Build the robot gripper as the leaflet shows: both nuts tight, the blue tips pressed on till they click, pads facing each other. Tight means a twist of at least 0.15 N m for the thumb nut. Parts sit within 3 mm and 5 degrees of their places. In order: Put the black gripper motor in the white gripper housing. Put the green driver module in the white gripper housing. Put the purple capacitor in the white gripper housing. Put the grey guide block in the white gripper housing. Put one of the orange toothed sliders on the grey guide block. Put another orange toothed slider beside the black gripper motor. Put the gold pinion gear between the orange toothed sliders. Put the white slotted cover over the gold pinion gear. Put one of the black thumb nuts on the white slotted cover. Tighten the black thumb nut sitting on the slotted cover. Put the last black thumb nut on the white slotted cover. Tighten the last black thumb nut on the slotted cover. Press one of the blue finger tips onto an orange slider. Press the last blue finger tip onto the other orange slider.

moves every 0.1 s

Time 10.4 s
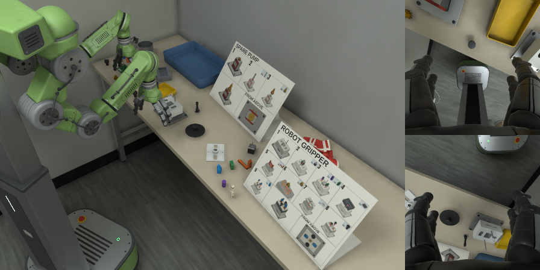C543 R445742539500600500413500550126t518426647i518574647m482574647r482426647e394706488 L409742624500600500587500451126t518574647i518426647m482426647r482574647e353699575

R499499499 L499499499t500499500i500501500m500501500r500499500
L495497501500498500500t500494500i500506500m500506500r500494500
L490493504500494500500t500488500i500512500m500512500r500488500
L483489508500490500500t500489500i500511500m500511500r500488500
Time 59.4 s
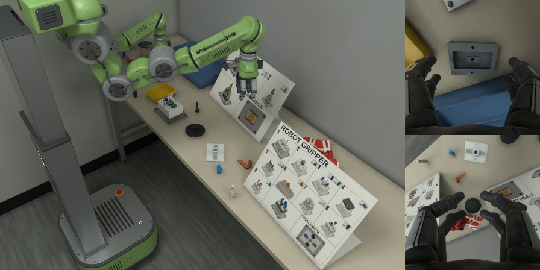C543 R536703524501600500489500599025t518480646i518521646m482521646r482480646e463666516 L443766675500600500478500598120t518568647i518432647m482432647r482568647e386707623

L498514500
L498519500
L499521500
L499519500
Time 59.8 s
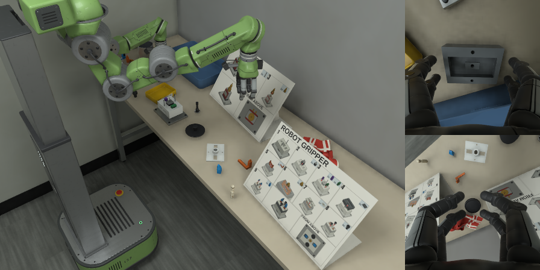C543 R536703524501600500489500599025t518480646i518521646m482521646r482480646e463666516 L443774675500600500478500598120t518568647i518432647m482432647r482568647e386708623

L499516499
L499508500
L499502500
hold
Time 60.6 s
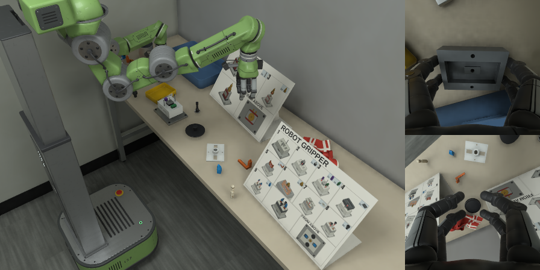C543 R536703524501600500489500599025t518480646i518521646m482521646r482480646e463666516 L443778675500600500478500598101t518559647i518441647m482441647r482559647e386709623

Lt500494500i500511500m500511500r500489500
Lt500499501i500510501m500510501r500490501
Lt500489502i500523501m500523501r500477501
Lt500480502i500533500m500533500r500465500
L499498500
L499493500r500465499
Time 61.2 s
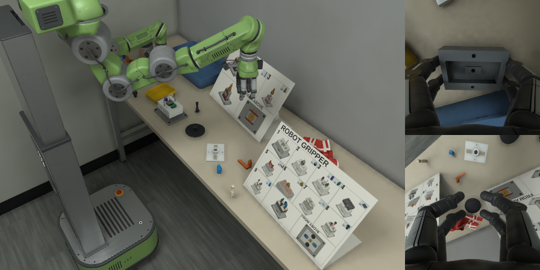C543 R536703524501600500489500599025t518480646i518521646m482521646r482480646e463666516 L443777675500600500478500598098t518558648i518444647m482444647r482558647e386709623

L499486500
L499479500
L498474499
L498477499
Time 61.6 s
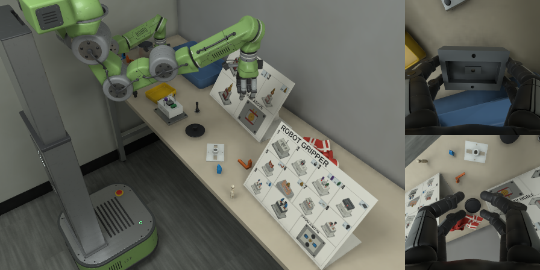C543 R536703524501600500489500599025t518480646i518521646m482521646r482480646e463666516 L443768675500600500478500598098t518558648i518444647m482444647r482558647e386708623

L499483500
L499491500
hold
L499499500
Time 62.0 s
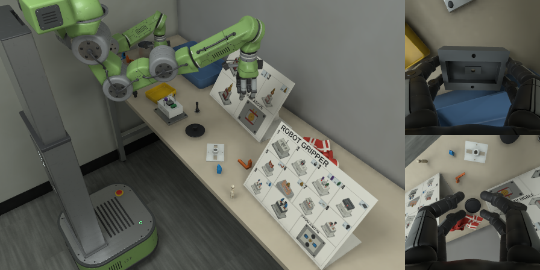C543 R536703524501600500489500599025t518480646i518521646m482521646r482480646e463666516 L443765675500600500478500598098t518558648i518444647m482444647r482558647e386707623

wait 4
L498499500
hold
hold
L499499500
hold
L500497496
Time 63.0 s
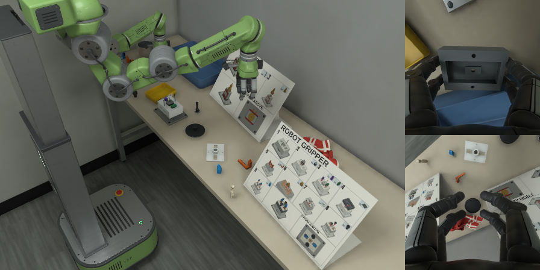C543 R536703524501600500489500599025t518480646i518521646m482521646r482480646e463666516 L443765675500600500478500598098t518558648i518444647m482444647r482558647e386707623

L501494489500498500500
L503489478500496500500
L506483465500495500500
L508480456500494500500
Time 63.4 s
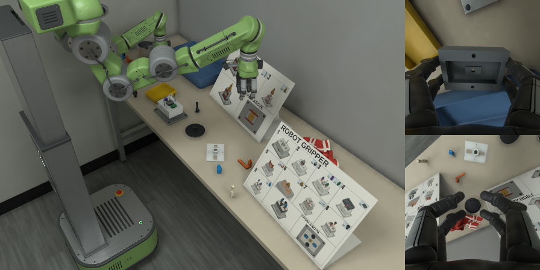C543 R536703524501600500489500599025t518480646i518521646m482521646r482480646e463666516 L444761666500600500473500596098t518558648i518444647m482444647r482558647e385709618

L509478452500493500500
L509478451499493500500
L510480451499493501500
L510483450499493501500
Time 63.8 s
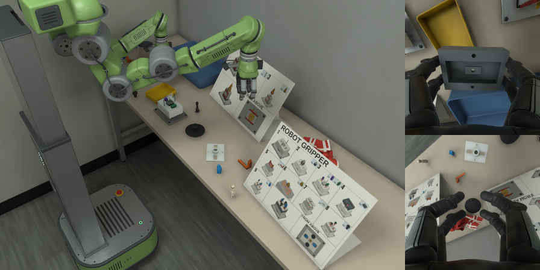C543 R536703524501600500489500599025t518480646i518521646m482521646r482480646e463666516 L449752645500600501463499593098t518558648i518444647m482444647r482558647e383710608

L510485450499493500500
L509488449498493500500
L509492447498493501500
L510496447499493501500
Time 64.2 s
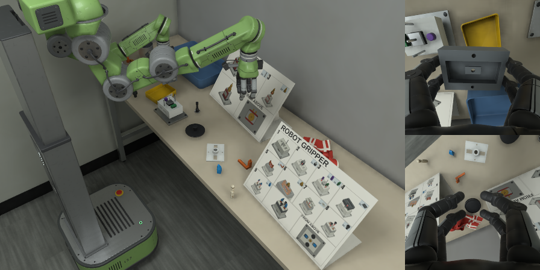C543 R536703524501600500489500599025t518480646i518521646m482521646r482480646e463666516 L453747622500600500453500588098t518558648i518444647m482444647r482558647e383709600

L510499447499493500500
L510499449499493500500
L509499450499493500500
L507501459499494500500
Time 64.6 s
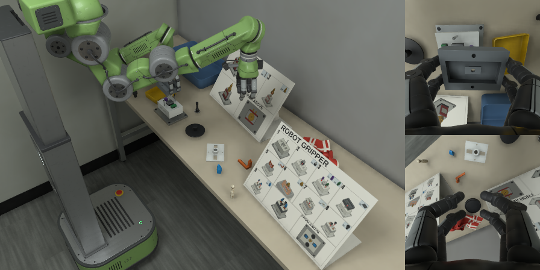C543 R536703524501600500489500599025t518480646i518521646m482521646r482480646e463666516 L457747600499600500444499583098t518558648i518444647m482444647r482558647e385710593

L504505475
L501505488499499500500
L499502496
hold
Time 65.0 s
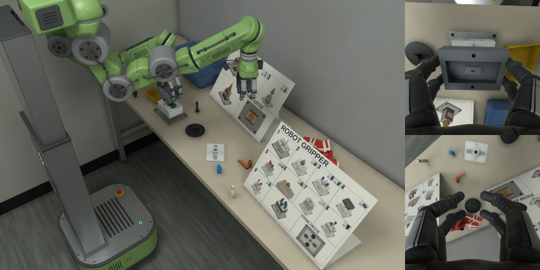C543 R536703524501600500489500599025t518480646i518521646m482521646r482480646e463666516 L458749592498600500441499581098t518558648i518444647m482444647r482558647e386712591

hold
hold
L498501500500500499500
L497503500
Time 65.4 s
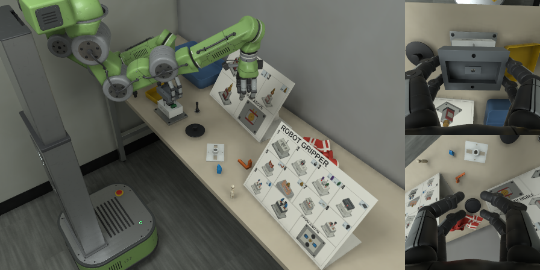C543 R536703524501600500489500599025t518480646i518521646m482521646r482480646e463666516 L458749592499600499441500581098t518558648i518444647m482444647r482558647e386712591

L497504501
L498505501
L498505500e500500500
L498504500e500500500
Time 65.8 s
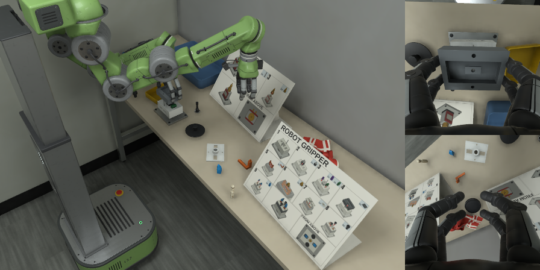C543 R536703524501600500489500599025t518480646i518521646m482521646r482480646e463666516 L458752592499600499441500581098t518558648i518444647m482444647r482558647e385713591

Le501500500
hold
L499499500t500481501r500464499
hold
L499500500
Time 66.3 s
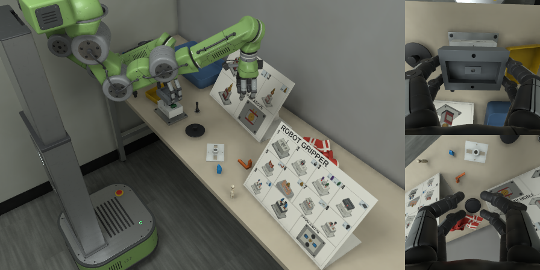C543 R536703524501600500489500599025t518480646i518521646m482521646r482480646e463666516 L458752592499600499441500581098t518558648i518444647m482444647r482558647e385713591

L498505500
L498510500
L499513500
L499515500
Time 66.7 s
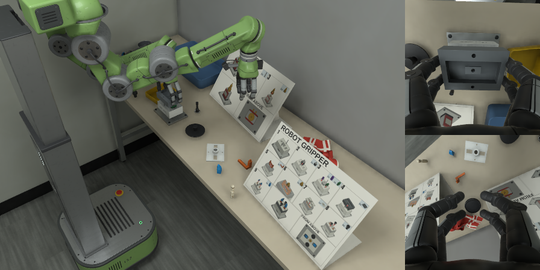C543 R536703524501600500489500599025t518480646i518521646m482521646r482480646e463666516 L458756592499600499441500581098t518558648i518444647m482444647r482558647e384715591

L498514500
L498512500
L498507500
hold
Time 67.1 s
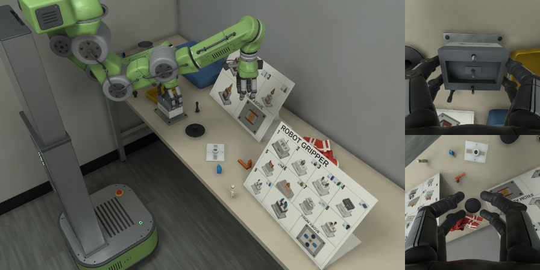C543 R536703524501600500489500599025t518480646i518521646m482521646r482480646e463666516 L458762592499600499441500581098t518558648i518444647m482444647r482558647e383717591

hold
L499499501
L499500501t500486501i500524500m500524500r500473500
Lt500495501i500508501m500508501r500491501
Lt500501500i500499500m500499500r500501500
Lt500501500i500499500m500499500r500501500
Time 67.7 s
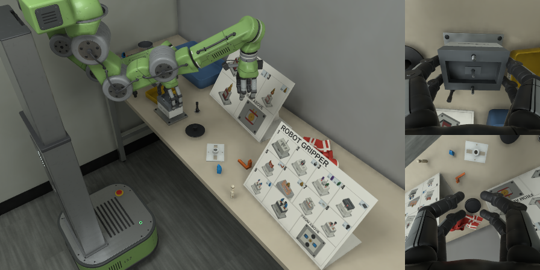C543 R536703524501600500489500599025t518480646i518521646m482521646r482480646e463666516 L458762592499600499441500581102t518560648i518442647m482442647r482560647e383717591

Lt500502500i500499500m500499500r500501500
Lt500502500i500498500m500498500r500502500
Lt500505500i500494500m500494500r500505500
Lm500494500r500505500
Lt500502499r500503500
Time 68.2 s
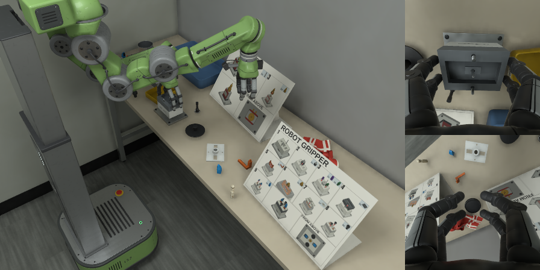C543 R536703524501600500489500599025t518480646i518521646m482521646r482480646e463666516 L458762592499600499441500581113t518565647i518436647m482436647r482565647e383717591

hold
R498500500500501500500t500499500i500501500m500501500r500499500 L498498500
R499506498499504500500 L498491500i500499500
R501514495498508499500e500510500 L497484503t500495500i500501500m500502500r500497500e503498500
R503523491497513497500 L492478516500498500500t500489500i500507500m500507500r500491500
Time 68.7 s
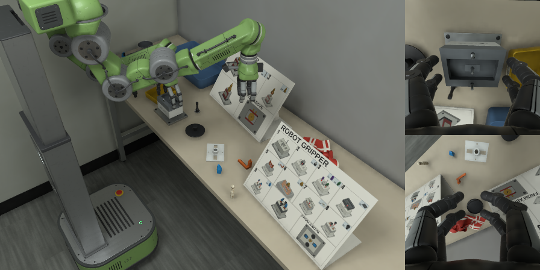C543 R537706522501600499495501600027t518479646i518522646m482522646r482479646e463668516 L458758593500600499441500581112t518564647i518436647m482436647r482565647e383716591

R503530489497516496500 L487475529500496500500t500488500i500511500m500511500r500488500
R503532489497517496500 L482475539500495500500t500492500i500511500m500511500r500488500
R504532489496518496500 L480478544500495501500t500495500i500511500m500511500r500488500
R504532488496518495500 L479479545500495501500t500497500i500511500m500511500r500488500
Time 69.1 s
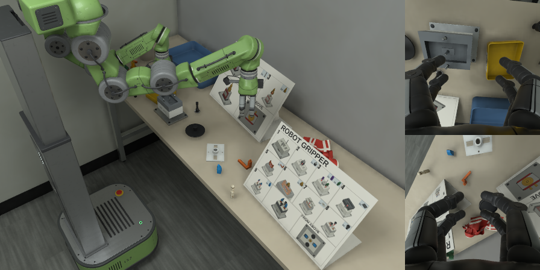C543 R539721517505600493521506598027t518479646i518522646m482522646r482479646e463681515 L451748608500600499436501577087t518552647i518449647m482449647r482550647e380713596

R504531488497517494500 L480479545500495501500t500496500i500511500m500511500r500488500
R504532488497517494500 L479479545500495501500t500494500i500511500m500511500r500488500
R505532488497517494500 L479479545501495500500t500492500i500511500m500512500r500488500
R505533487498517494500 L479479545501495500500t500491500i500512500m500512500r500489500
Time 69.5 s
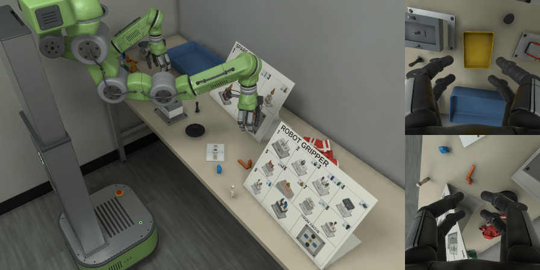C543 R542735512510599486546508588027t518479646i518522646m482522646r482479646e461692515 L443739628501600499430501572067t518545647i518462647m482462647r482536647e377704601

R504532488498517494500 L479479545501495501500t500492500i500506500m500506500r500495500
R504532488498518493500 L479479545501495501500t500489500i500506500m500506500r500496500
R505532488498517493500 L480479545501495500500t500495500i500502499m500502499r500499500
R505532488498517493500 L480479545501495500500t500495499i500511498m500511498r500489498
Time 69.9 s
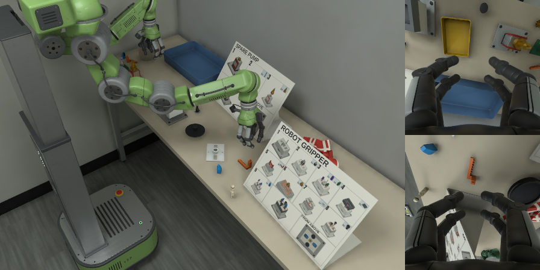C543 R544750506513597480569506573027t518479646i518522646m482522646r482479646e460701514 L435730648500600499425501566048t518533647i518470647m482470647r482529647e376695608

R504530489499516493500 L480479544501495500500t500498500i500502500m500502500r500499500
R503525491499513493500 L479479544500495500500t500495500
R502518493499510494500 L479479545500495500500t500497500i500503500m500502500r500498500
R501509496e498505500 L479479545501495501500t500490498i500514496m500514496r500486496e501468522
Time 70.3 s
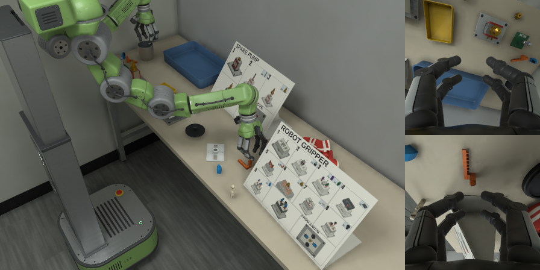C543 R547761502517595475582500557027t518479646i518522646m482522646r482479646e458705513 L427721668501600498420502561040t518529646i518473647m482474647r482527646e376686617

Re500503500 L479478544501495501500t500499500i500499500m500498500r500501500e501468523
Re501502500 L480478544501495500500i500494501m500494501r500506501e502475526
R498499500500500500500e501503500 L480479544501495500500e502480528
L480478545502495500500e502480530
